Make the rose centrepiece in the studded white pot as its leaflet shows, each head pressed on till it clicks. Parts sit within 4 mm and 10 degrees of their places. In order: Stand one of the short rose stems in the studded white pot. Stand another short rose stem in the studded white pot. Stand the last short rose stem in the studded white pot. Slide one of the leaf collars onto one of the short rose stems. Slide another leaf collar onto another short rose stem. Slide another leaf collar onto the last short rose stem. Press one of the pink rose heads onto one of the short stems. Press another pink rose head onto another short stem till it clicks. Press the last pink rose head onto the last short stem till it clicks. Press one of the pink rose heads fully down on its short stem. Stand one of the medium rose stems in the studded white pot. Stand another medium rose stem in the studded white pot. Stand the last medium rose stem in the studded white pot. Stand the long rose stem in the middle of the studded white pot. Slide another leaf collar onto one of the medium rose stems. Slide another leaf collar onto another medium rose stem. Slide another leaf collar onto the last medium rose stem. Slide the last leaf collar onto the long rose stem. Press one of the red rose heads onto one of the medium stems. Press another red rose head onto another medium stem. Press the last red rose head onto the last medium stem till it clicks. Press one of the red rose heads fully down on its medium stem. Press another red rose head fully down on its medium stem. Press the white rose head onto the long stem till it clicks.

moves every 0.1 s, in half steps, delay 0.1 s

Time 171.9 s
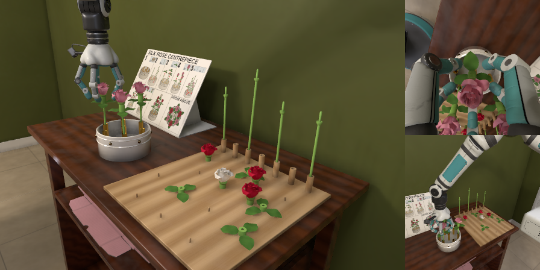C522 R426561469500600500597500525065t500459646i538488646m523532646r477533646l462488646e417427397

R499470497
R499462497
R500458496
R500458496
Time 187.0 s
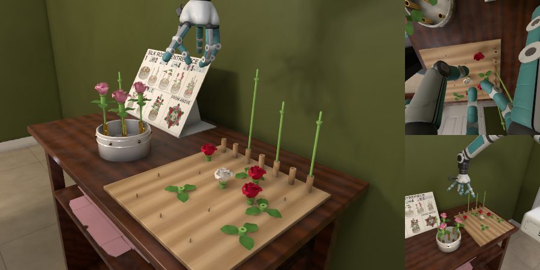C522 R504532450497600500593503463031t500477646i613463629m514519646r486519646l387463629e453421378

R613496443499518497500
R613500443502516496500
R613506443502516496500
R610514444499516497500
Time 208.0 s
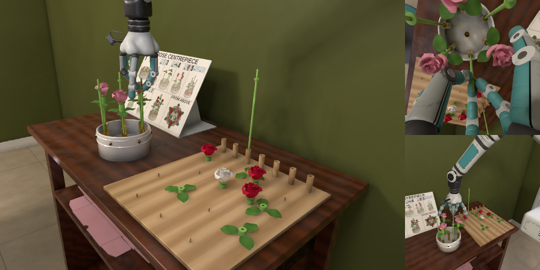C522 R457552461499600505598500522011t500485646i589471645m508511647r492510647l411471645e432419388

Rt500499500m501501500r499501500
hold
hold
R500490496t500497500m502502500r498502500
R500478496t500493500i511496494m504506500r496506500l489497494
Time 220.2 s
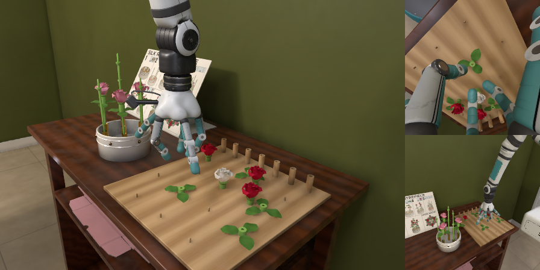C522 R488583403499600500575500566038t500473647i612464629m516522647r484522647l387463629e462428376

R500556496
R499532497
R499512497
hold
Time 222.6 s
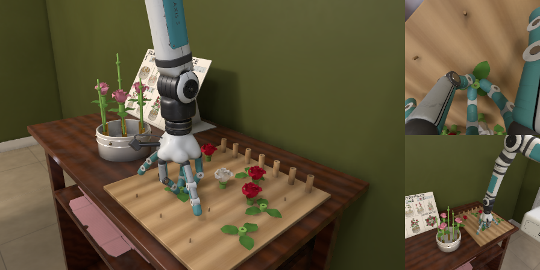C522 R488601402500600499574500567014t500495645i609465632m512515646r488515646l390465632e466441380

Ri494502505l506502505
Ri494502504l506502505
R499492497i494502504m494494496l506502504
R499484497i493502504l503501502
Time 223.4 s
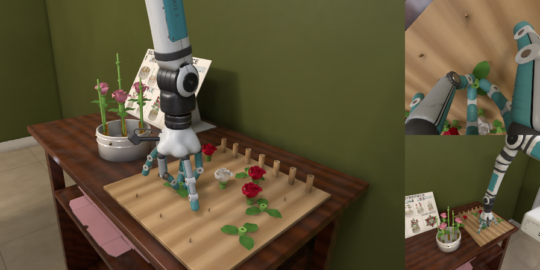C522 R488596402500600499574500567013t500494645i593470643m512515646r488515646l403469641e464436378

R500418500l505502503
R497392501500502500500
R493376510500504500500t500505497l503501501
R486372520500508500500
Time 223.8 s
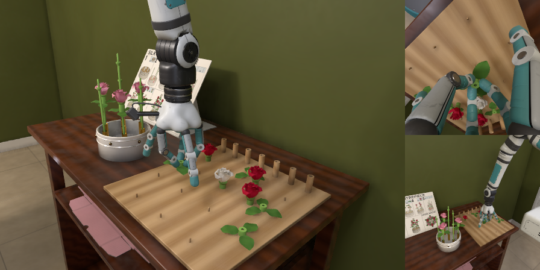C522 R488580402500600500575500566013t500494645i590471645m512515646r488515646l407470644e460423374

R476376533500512500500l502500501
R467382546500516500500
R458392562500522500500
R450404574498528499500
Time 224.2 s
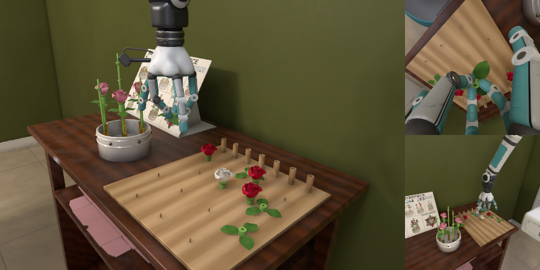C522 R482549412501600500582499558013t500494645i589471645m512514646r488515646l409471645e442402365

R442420586498530499500
R438432595500532500500
R434444599500534500500
R431452600500536500500
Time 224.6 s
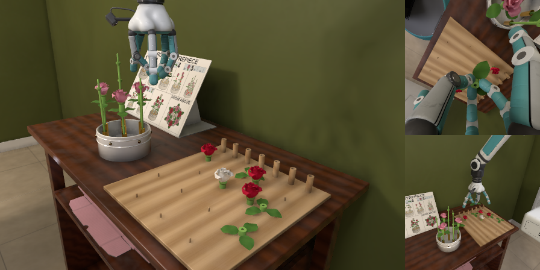C522 R470534429502600499592498540013t500494645i589471645m512514646r488515646l410471645e433399366

R430458602501536498500
R429462604501536498500
R429468604503538499500
R428476606503538499500
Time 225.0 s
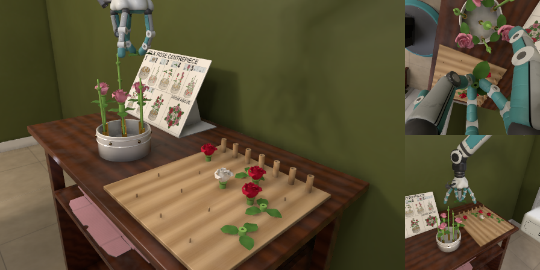C522 R455525452504600497599497513013t500494645i589471645m512514646r488515646l410471645e426403375

R429496604501538498500
R432522598501536498500
R447556575503528499500
R465578547503518499500
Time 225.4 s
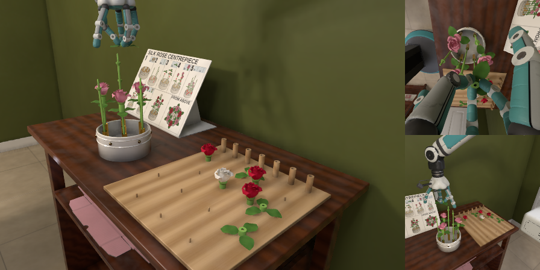C522 R437526478505600496598495481013t500494645i589471645m512514646r488515646l410471645e419419392

R484572521503510499500
R496550505
R501524498t500504498r507495496
Rt500502499m495496497r505497497
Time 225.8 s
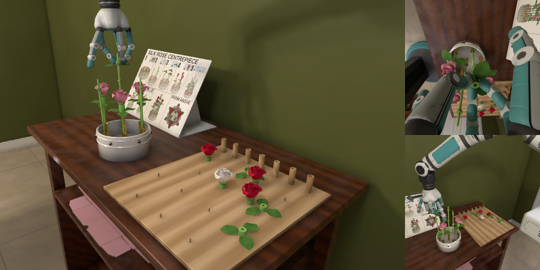C522 R434540483505600496597494475013t500494645i589471645m512514646r488515646l410471645e418427397

R500498496502500501500l500500499
Ri501499499
R502498496m495497498
R502508496502504501500
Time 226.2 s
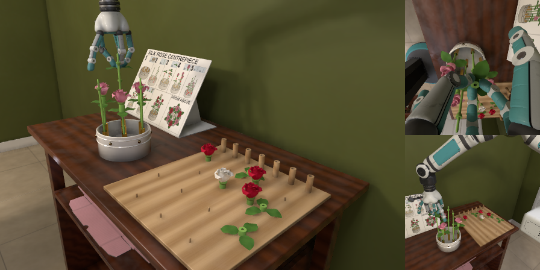C522 R434540483505600497597495475014t500493646i589471645m512514646r488515646l411471645e418427397

R500520496502506501500
R500524496500504500500
R500524496
R500526496
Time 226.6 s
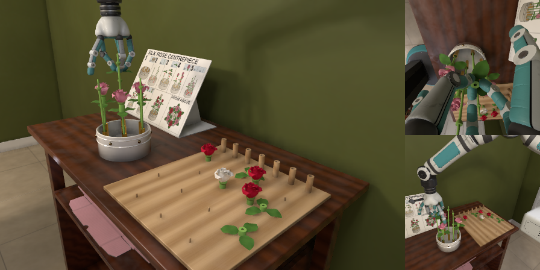C522 R434545483504600497596495472014t500493646i590470644m512514646r488515646l410471644e419429398

R500522496
R499512497
hold
hold
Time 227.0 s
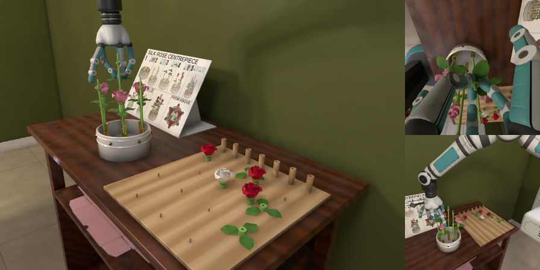C522 R434549483504600497596495472014t500494645i590470644m512514646r488515646l410471644e419431399

hold
Rt500501499m498498499r502498499
R500496496t500501500m500499500r500499500
Rt500499500m500501500r500501500
Rm500501500r500501500
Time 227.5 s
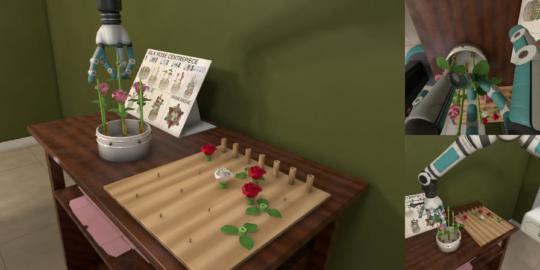C522 R434549483504600497596495472015t500493646i590470644m513515647r488515647l410471644e419431399

Rt500499500m500501500r500501500
Rt500498500i501500499m501501500r499501500l499500499
Rt500494500i503499499m503505499r497505499l497499499
Rt500488501i511497494m504507500r496507500l489497494
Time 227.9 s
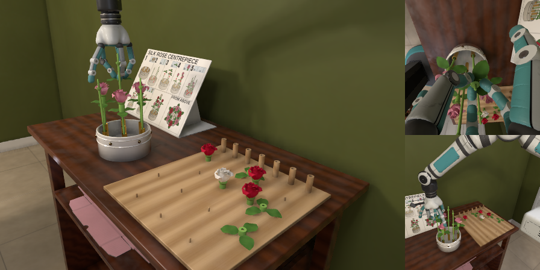C522 R434549483504600497596495472020t500490646i591470644m514516647r487517646l409470644e419431399

Rt500488501i513496492m502505500l484495490
R501492498t500493501i513496491m499501501r500501501l485495490
R501480498t500495500i511496492m500502500r499502500l488496491
R499468497t500494500m502504500r498504500l492497494
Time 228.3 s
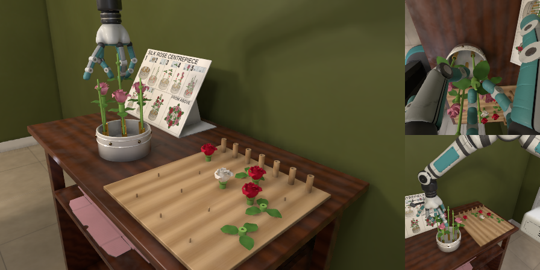C522 R434547483504600497596495472034t500479647i606466635m516521647r484522647l392465633e419430399

R499458497i506498495m502503500r498503500
R500444496
R504430491i503499497m499499500r500499500
R517420473500494500500r501498500
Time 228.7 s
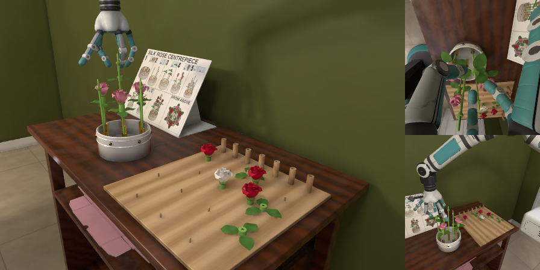C522 R434536482504600497596495472042t500473647i612464630m517524647r482524647l388463630e418424395

R539418445499486502500m499498500
R558434419499482502500m499499500r502498500
R571466401499478502500r501499500l500500499
R576498394499474502500
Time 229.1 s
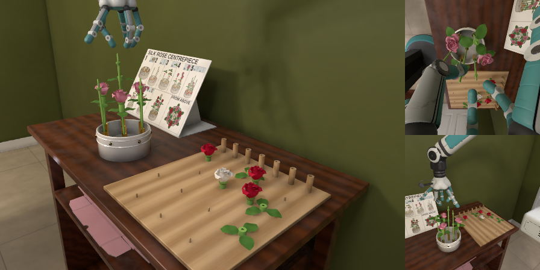C522 R446523466503600498599496485039t500473647i613463629m516522647r484522647l388463630e423408382

R579518393499474502500l499500499
R576530394497474501500
R573534395498474499500l498499498
R575536396500476500500l496499496
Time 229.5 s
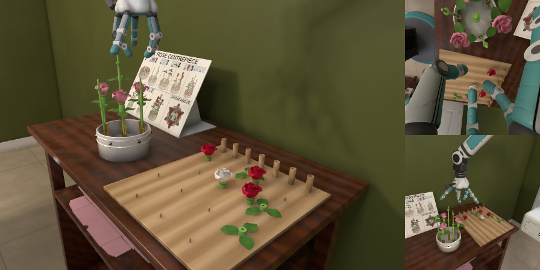C522 R461528446503600498600498503039t500473647i613463629m516522647r484522647l390464632e428403374

R576538394499476502500l497499497
R576538394499476502500
R573538395500474500500l497499497
R573538395500474500500
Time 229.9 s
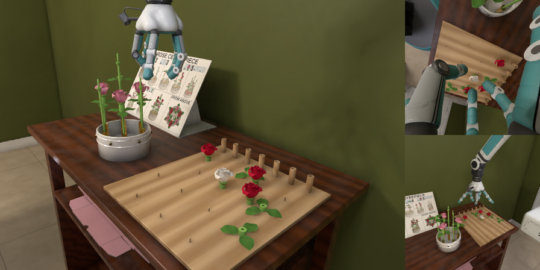C522 R478537423501600499598499522039t500473647i613463629m516522647r484522647l389464631e436401366

R573538395500476500500
R575538396500476500500
R575538396498474499500
R574542398498474499500
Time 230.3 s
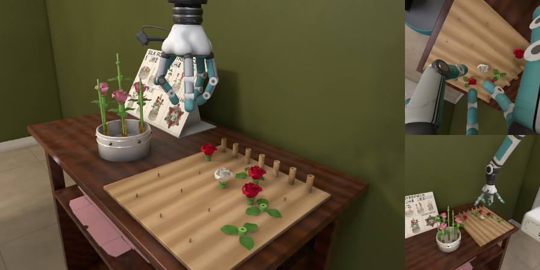C522 R495546401501600500591499540039t500473647i613463629m516522647r484522647l389464631e447402359

R572550399500476500500
R569562404500478500500
R564574411500480500500
R556588423500482500500
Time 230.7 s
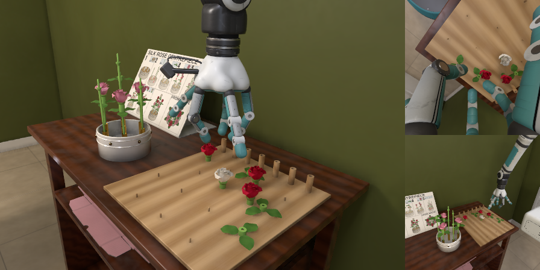C522 R512561377499600500582500558039t500473647i613463629m516522647r484522647l389464631e465411351

R548602436499484497500
R535608453499488497500
R522608468501492498500
R510594483501496498500
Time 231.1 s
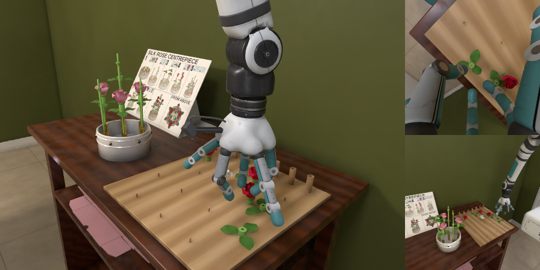C522 R520581366499600500576500565039t500473647i613463629m516522647r484522647l389464631e477425349

R503568493499498497500
R501538498
hold
R498500499500500500500
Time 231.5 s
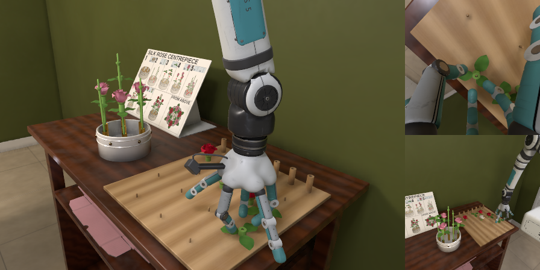C522 R521594365500600500575500566039t500473647i613463629m516522647r484522647l389464631e484438350

hold
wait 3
R499500502
hold
R497498501
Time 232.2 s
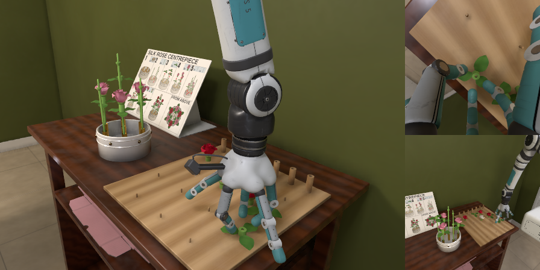C522 R521595365500600500575500566039t500473647i613463629m516522647r484522647l389464631e484438350

hold
hold
R498516499t500502500m499498500r501499500l499500499
R496532498t500505500m497496500r503496500
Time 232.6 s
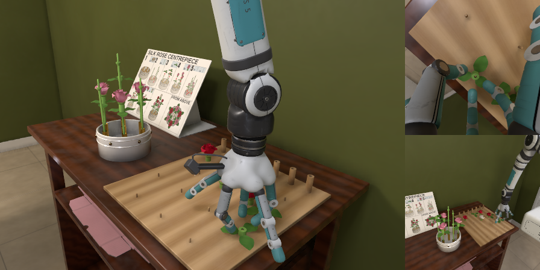C522 R521596365500600500575500566038t500474647i613463629m516522647r484522647l389464631e484439351

R498530499t500505500m497496500
R498520499t500505500m497496500r503496500l498499498
R498508499t500505500m497495500r503496500
Rt500505500m497495500r503496500
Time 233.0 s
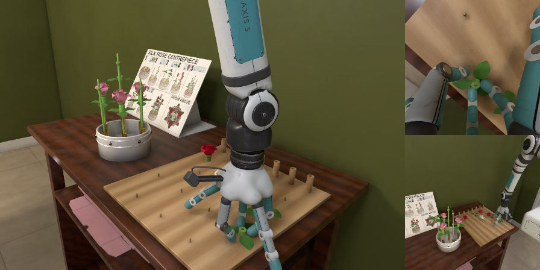C522 R521601365500600500575500566028t500479647i613463629m513518647r487518647l389464631e486443351

Rt500505500m496495500r504496500
Rt500506499m499500499r501500499
Rt500505500
Rt500505500
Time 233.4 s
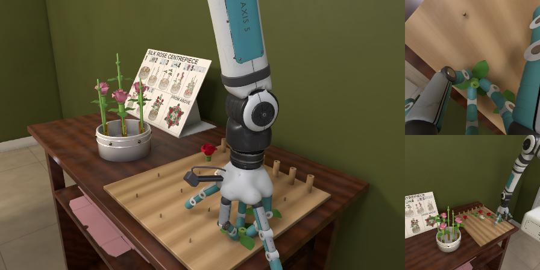C522 R521601365500600500575500566020t500487646i613463629m513516647r487516647l389464630e486443351

R499500497t500505500
Rt500505500r501500500
Rt500505500
Rt500502500
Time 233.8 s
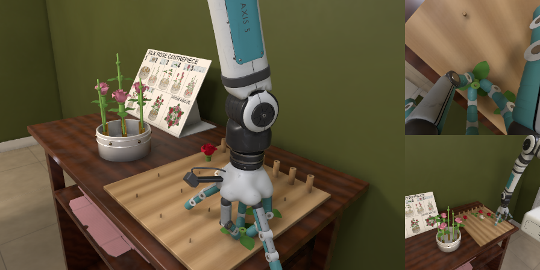C522 R521601365500600500575500566017t500492647i613463629m513516647r487517647l389464630e486444351

Rt500502497i499501502m497497498r502497498l500500499
Rt500505496i496501504m495495497r504495497l502501502
Rt500507495i494502505m494493496r505494496l505502505
Rt500505497i494502505l506502505
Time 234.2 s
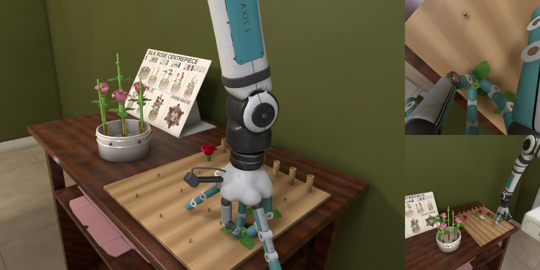C522 R521601365500600500575500566014t500495645i611464631m513515646r488516646l391465633e486444351

Ri494502505l507502505
Ri494502505l506502504
R498496499i494502505l506502504
R498490499i494502504l506502504
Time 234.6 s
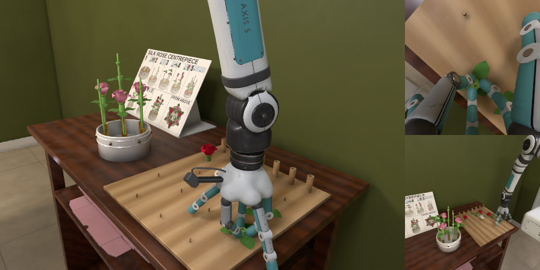C522 R521601365500600500575500566014t500495645i603467638m512515646r488516646l400467639e486444351

R499484497i494502504l507502504
R499480497
R498476499i495502503l504501502
R496464503m494495497l504501502
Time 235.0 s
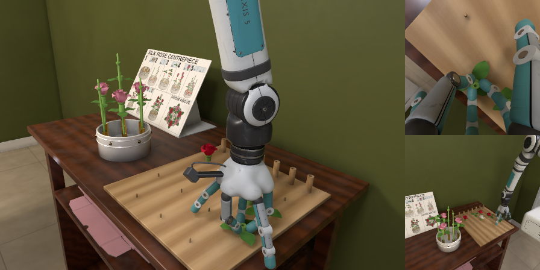C522 R521598365500600500575500566014t500495645i597468641m512514646r488515646l406469643e485441351

R489452508500496500500
R473434525500490500500i498501501l503501501
R454420542500484500500
R436418556501478498500i498501501l502501501
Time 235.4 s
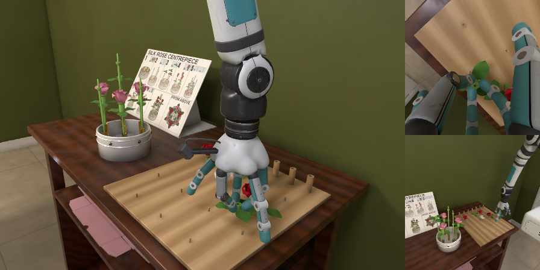C522 R517586369500600500571500570013t500495645i593470643m512514646r488515646l410470645e480432352

R425424566502474501500
R419430575502472501500
R416436576502472501500i498500501
R415442577502472501500
